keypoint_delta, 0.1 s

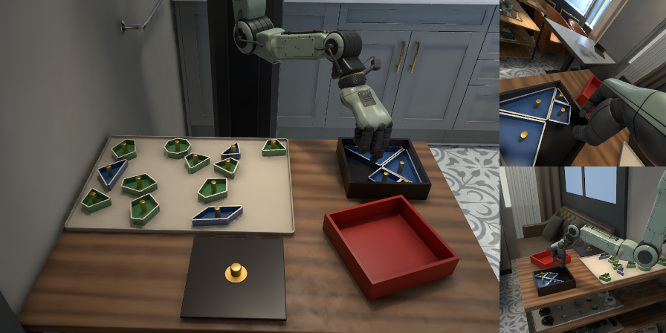R 292 610 832, 3 100 -7, 40 -8 -92, 11, tips 20 35 149, 21 77 151, 8 52 88, -13 49 79. Camera 707, 0 62 79, 100 0 0

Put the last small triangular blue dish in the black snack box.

R449497516501500495500501505t500499500i500500500m500500501r500500500
